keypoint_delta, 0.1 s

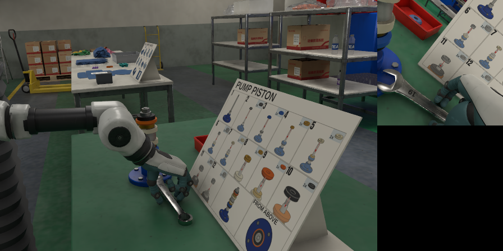R -60 393 736, 0 100 7, 91 -3 41, 31, tips 15 24 124, 23 70 125, 6 70 125, -10 40 66, -21 39 60. Base. Camera 1209, -1 29 96, 100 4 0

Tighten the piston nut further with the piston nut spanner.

R500500500507499503493500497t500504500i500496500m500496500r500500501l501500500
